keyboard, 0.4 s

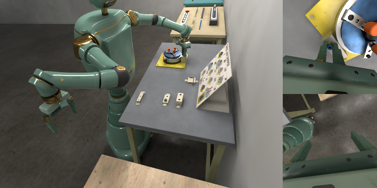R -383 531 514, 0 100 0, -44 0 -90, 110. L 296 718 1378, 0 100 1, -39 -1 92, 16. Base. Camera 805, -6 63 77, 100 10 0

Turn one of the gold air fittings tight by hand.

L> z15
